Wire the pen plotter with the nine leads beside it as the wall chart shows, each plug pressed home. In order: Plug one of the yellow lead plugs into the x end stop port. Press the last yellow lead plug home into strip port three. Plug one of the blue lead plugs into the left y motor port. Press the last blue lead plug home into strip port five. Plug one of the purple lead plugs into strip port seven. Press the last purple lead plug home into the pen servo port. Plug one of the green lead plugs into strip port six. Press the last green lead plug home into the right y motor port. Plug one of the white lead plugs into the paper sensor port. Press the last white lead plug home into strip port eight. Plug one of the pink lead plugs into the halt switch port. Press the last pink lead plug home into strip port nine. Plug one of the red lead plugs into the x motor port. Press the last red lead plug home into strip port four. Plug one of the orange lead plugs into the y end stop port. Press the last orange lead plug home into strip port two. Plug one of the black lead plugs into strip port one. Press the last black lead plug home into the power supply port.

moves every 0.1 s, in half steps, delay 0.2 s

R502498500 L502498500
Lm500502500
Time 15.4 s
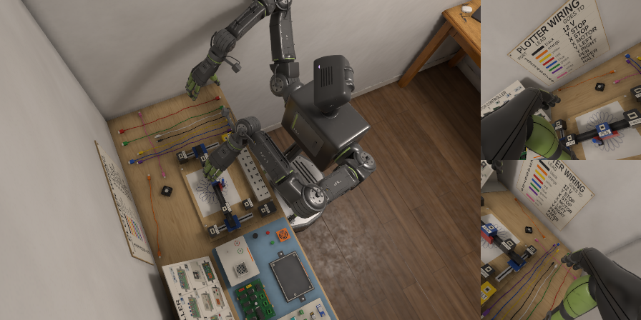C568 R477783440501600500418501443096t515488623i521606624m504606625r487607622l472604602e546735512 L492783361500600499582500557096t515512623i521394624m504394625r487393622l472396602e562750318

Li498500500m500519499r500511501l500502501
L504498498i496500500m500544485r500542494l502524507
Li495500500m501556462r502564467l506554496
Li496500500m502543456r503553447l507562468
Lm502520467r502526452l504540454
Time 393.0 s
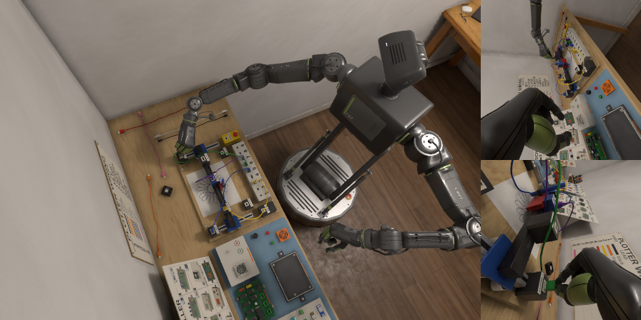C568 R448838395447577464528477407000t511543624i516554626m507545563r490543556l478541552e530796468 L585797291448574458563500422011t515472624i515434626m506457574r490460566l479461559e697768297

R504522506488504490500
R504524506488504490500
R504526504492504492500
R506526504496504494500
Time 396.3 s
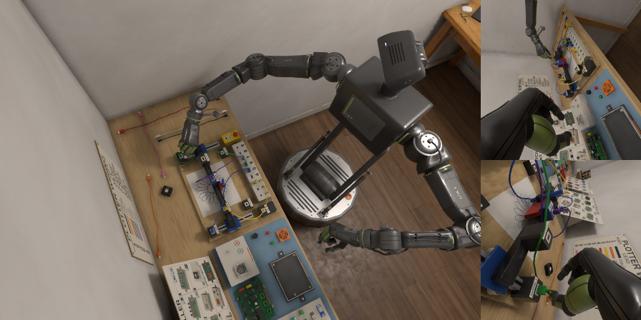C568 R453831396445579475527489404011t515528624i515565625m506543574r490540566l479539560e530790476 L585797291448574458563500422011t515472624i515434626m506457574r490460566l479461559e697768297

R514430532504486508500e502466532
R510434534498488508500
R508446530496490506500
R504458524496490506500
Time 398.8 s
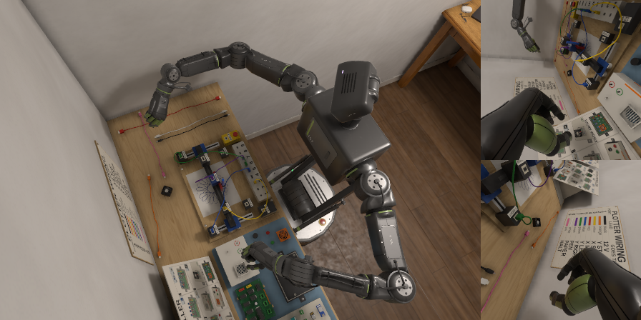C568 R419810420435575488518500402011t515529624i515566625m506543575r490540566l479539560e512779482 L515798278439574472542500409011t515472624i515434626m506457574r490460566l479461559e628768257

hold
hold
hold
hold
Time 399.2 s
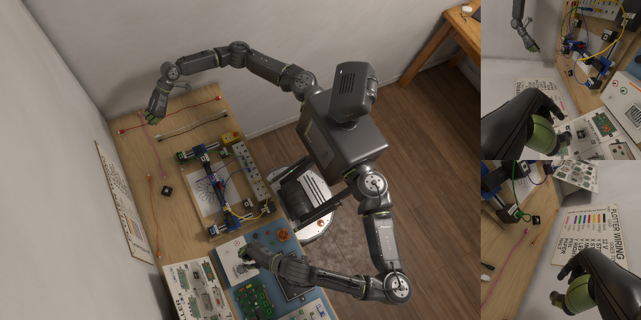C568 R419809421434574488517500401011t515529624i515566625m506543575r490540566l479539560e511779482 L514797279439574472542500409011t515472624i515434626m506457574r490460566l479461559e625768256

hold
hold
hold
hold
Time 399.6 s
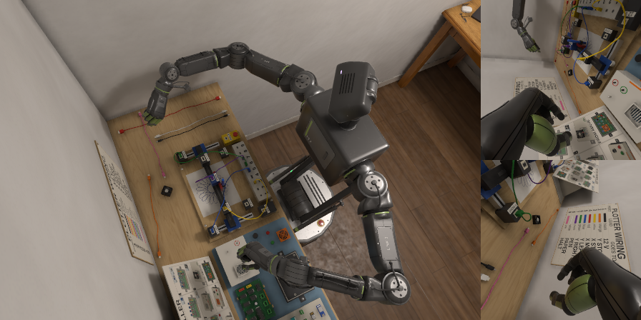C568 R418810420435575489517500401011t515529624i515566625m506543575r490540566l479539560e510779481 L513797278439574472542500409011t515472624i515434626m506457574r490460566l479461559e624768256

R504498501500502500500i500501500
R502500499501508496500t500504499i500497499m500500499
R501500498500514494500t501518495i502484495m500500497r500500498l500500498
R501500498499522490500t501506499i501495499m500500499r500500499l500500499
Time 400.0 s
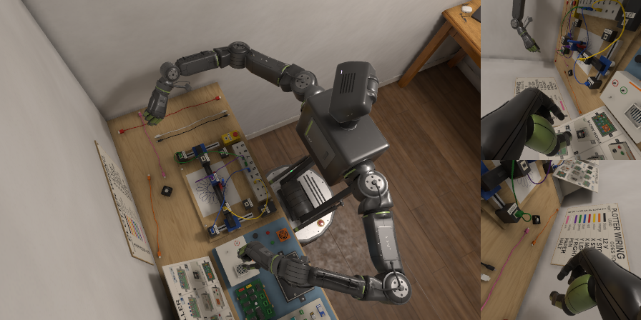C568 R418810421435575490516500401011t515529624i515566625m506543575r490540566l479539560e510779482 L513797278439574472542500409011t515472624i515434626m506457574r490460566l479461559e624768256

R504502499501528487500t502519493i503483494m500500498r500501498l500500498
R504502499500534484500t500498501i499503502m500500501r500500501l500500501
R503504497499538482500t501511496i501490497m500500499r500501498l500500499
R501506498497542480500t499488504i498509504m500500502r500500502l500500501
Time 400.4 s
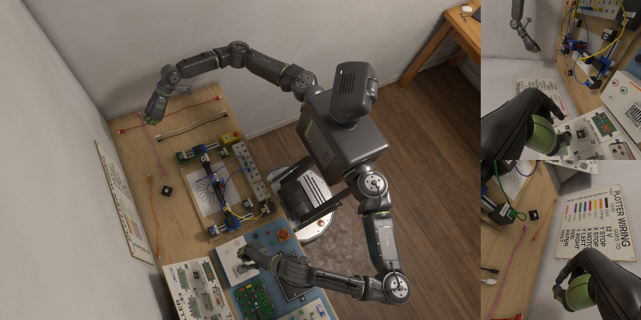C568 R418811421440580501498500400000t516542621i517554622m506543572r490540565l479539558e510778481 L513797278439574472542500409011t515472624i515434626m506457574r490460566l479461559e624768256

R501508498494548479500t499489503r500500501
R500506500492550477500
R502508501490550478500
R503508503488550478500
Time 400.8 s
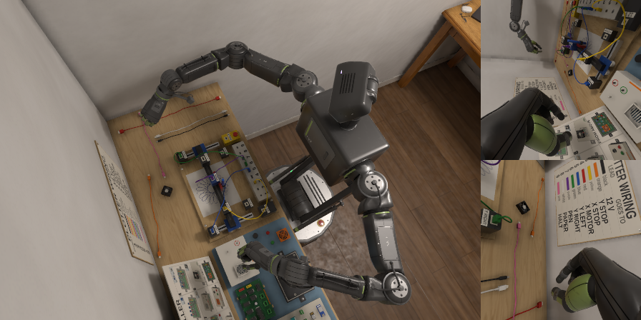C568 R419813421457589516466500406003t515534624i516561625m506543574r490540566l478539559e508777479 L513797278439574472542500409011t515472624i515434626m506457574r490460566l479461559e624768256

R501508504486550481500
R501508504485550481500e490492486
R503510503483550482500e492498488
R502508506479552485500e496500493
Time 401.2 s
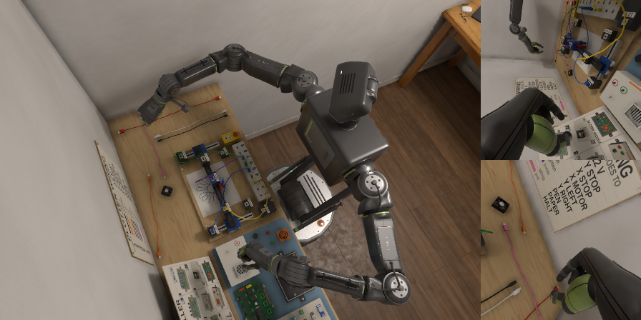C568 R419816422478595520434500425007t515531624i515562626m506543574r490540566l478539559e506777476 L513797278439574472542500409011t515472624i515434626m506457574r490460566l479461559e624768256

R502510508480552487500e496504493
R502508508478550489500
R506512507476550490500
R507510509478550494500
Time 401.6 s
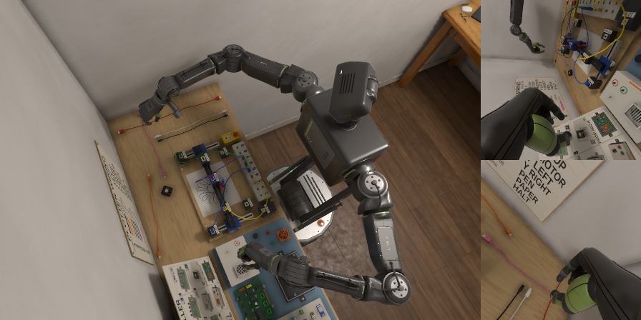C568 R420818423495599511411500454007t515531624i515562626m506543574r490540566l478539559e505776475 L513797278439574472542500409011t515472624i515434626m506457574r490460566l479461559e624768256

R507510509478550496500
R507510509476550496500
R506512507475550499500
R506510507474550503500
